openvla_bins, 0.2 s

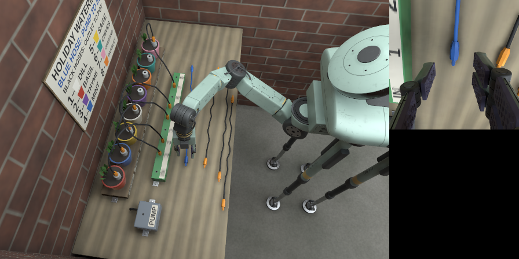R -38 95 1128, 1 59 81, 100 -3 1, 46. Base. Camera 1131, 0 -45 -89

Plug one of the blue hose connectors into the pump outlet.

128 130 132 128 133 137 97 128 128 128
